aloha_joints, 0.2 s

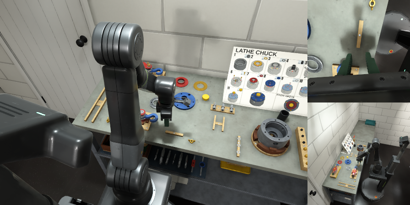R joints -2 24 116 1 40 -100, 387 -53 103, 0 1 -100, -98 -20 0, 32. Torso joints 502. Base. Camera -203 -214 921, 63 23 -75, 28 -96 -7
[-0.031, 0.426, 2.017, 0.016, 0.696, -1.750, 0.29, 0.502, 0.000, 0.000, 0.000]

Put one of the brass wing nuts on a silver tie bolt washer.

[0.128, 0.450, 2.016, -0.001, 0.677, -1.881, 0.29, 0.502, 0.000, 0.000, 0.000]
